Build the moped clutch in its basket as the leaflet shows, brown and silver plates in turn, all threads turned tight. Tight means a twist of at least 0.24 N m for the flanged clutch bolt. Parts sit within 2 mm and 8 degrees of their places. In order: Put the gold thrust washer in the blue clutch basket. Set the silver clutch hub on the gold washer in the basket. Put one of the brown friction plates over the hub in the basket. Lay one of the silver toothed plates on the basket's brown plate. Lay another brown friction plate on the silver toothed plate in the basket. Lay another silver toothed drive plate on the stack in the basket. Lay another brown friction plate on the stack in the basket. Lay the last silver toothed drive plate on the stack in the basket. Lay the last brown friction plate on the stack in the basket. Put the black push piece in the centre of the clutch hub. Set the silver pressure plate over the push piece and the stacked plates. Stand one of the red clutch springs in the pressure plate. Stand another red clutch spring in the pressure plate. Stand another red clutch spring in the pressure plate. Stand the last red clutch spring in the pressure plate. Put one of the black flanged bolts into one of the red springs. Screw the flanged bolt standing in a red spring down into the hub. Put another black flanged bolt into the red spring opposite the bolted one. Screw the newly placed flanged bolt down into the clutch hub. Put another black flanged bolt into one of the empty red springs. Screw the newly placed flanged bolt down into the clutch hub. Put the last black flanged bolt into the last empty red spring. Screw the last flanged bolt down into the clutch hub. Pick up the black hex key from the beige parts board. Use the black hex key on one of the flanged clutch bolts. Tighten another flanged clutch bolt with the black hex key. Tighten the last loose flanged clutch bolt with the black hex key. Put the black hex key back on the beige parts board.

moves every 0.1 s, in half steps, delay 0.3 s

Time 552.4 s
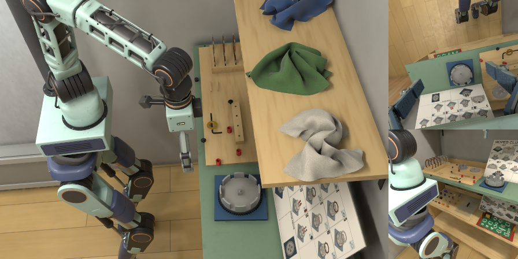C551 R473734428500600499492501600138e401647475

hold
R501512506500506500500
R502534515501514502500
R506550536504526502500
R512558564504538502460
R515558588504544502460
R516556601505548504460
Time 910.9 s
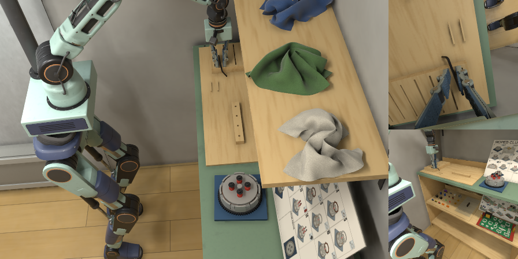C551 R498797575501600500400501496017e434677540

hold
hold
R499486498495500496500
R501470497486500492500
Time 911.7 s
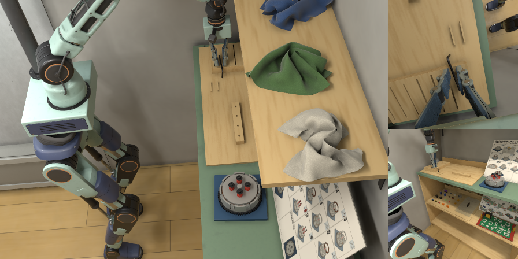C551 R498793575505600492400505496017e429674546

R504508488478504514500
R501504497
hold
hold
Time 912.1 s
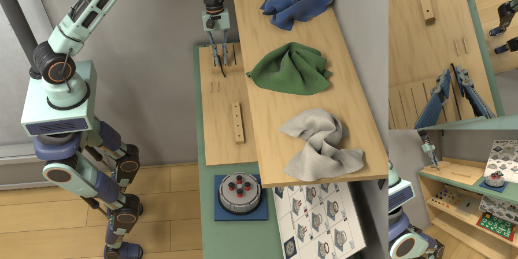C551 R498792572503593464400501497017e431684558

hold
hold
hold
hold
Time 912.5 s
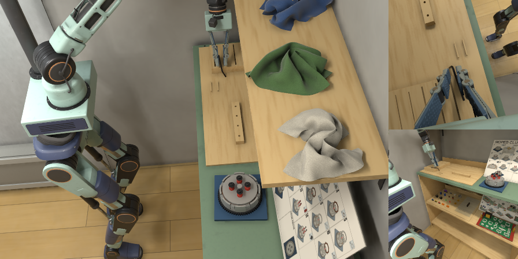C551 R498792572502593462400500497017e432685558

hold
hold
hold
hold
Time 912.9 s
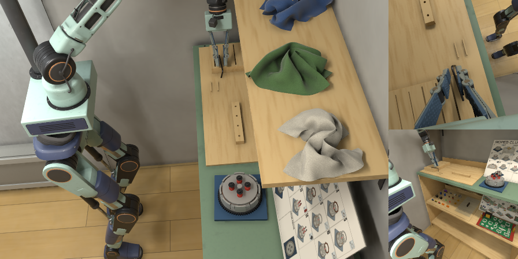C551 R498792572502593462400500497017e432685558

hold
hold
hold
hold
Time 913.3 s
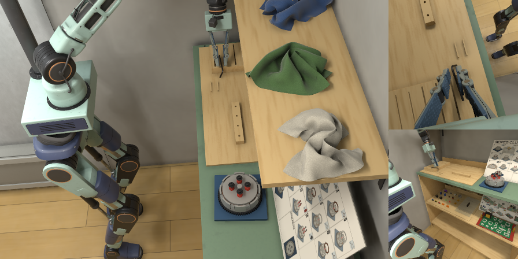C551 R498792572502593462400500497017e432685558

hold
hold
R500514493500492500500
R499526487500484500500
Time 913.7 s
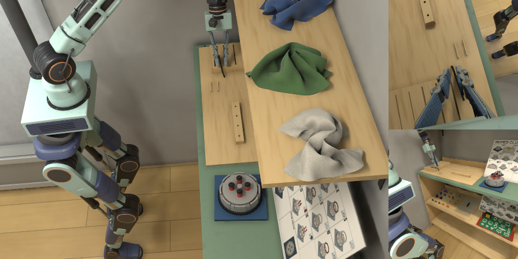C551 R498792572502593462400500497017e432685558

R500532486502488499500
R501528490502494499500
R501518494
R501506497
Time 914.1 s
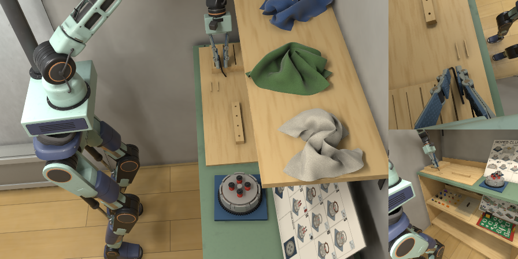C551 R498795570504593463401501490017e432684557

hold
R500498500500500500483
hold
hold
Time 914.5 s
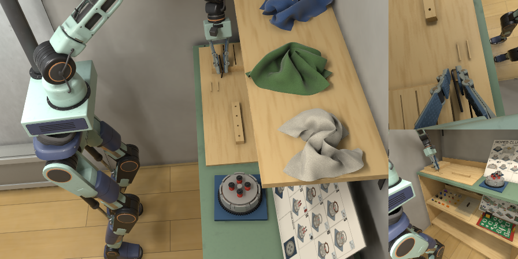C551 R499799569505593463401501488017e432685557

hold
hold
hold
hold
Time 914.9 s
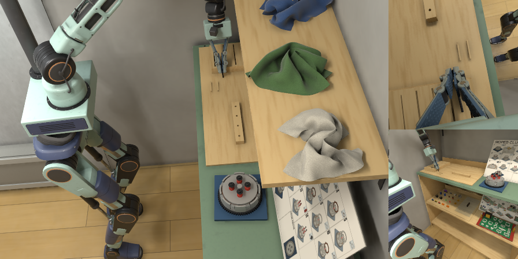C551 R499798569505593463401501488004e432685557

hold
R499482498502506499500
R501462494504514495500
R502452477508534486500
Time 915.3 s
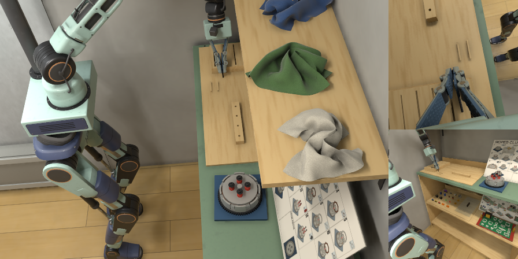C551 R499798569505593463401501488004e432685557

R503454456514556477500
R506458430518576472500
R507464410521588470500
R510472395524596471500
